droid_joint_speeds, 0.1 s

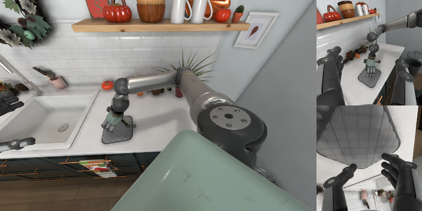R joints 72 47 -79 117 -70 -27 46, 547 -134 976, 40 23 -89, -28 95 12, 60, tips 0 -40 145, 23 38 146, 0 38 146, -23 38 146. L joints 49 47 -20 112 -64 35 143, 489 72 1296, -4 -99 -16, -96 8 -26, 126, tips 0 76 145, 23 -74 147, 0 -74 147, -23 -74 147. Torso joints 799. Camera 109 -58 1525, 45 -50 -74, -74 -67 0

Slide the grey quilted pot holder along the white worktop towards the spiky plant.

[-0.02, 0.01, -0.01, -0.02, 0.03, -0.01, -0.04, 0.52, 0.000, 0.000, 0.000, 0.000, 0.000, 0.000, 0.000, 0.000, 0.000, 0.000, 0.000, 0.000, 0.00, 0.00, 0.00, 0.00, 0.00, 0.00, 0.00, 0.00, 0.000, 0.000, 0.000, 0.000, 0.000, 0.000, 0.000, 0.000, 0.000, 0.000, 0.000, 0.000, 0.000]
